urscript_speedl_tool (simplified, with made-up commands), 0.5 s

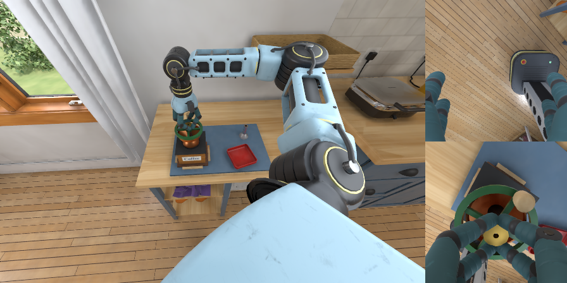R -93 389 414, 0 100 0, 81 0 59, 0, tips 20 -5 129, 19 9 130, -19 7 129, -19 -6 130. L -457 332 -153, 0 100 0, 70 0 72, 112, tips 19 66 131, 19 -66 131, -19 -66 131, -19 66 131. Base. Head -46 50. Camera 1378, 0 76 65, 100 0 0

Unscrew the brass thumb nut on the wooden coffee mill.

right: speedl(in_tool([-0.001, 0.001, -0.001, 0.00, -0.01, -2.20]), a=5)
right: rq_move(255)
right: set_thumb([0.000, 0.000, 0.000])
right: set_index([0.000, 0.000, 0.000])
right: set_middle([0.000, 0.000, 0.000])
right: set_ring([0.000, 0.000, 0.000])
left: speedl(in_tool([0.000, 0.000, 0.000, 0.00, 0.00, 0.00]), a=5)
left: rq_move(0)
left: set_thumb([0.000, 0.000, 0.000])
left: set_index([0.000, 0.000, 0.000])
left: set_middle([0.000, 0.000, 0.000])
left: set_ring([0.000, 0.000, 0.000])
set_base([0.000, 0.000, 0.000])
set_head([0.00, 0.00])
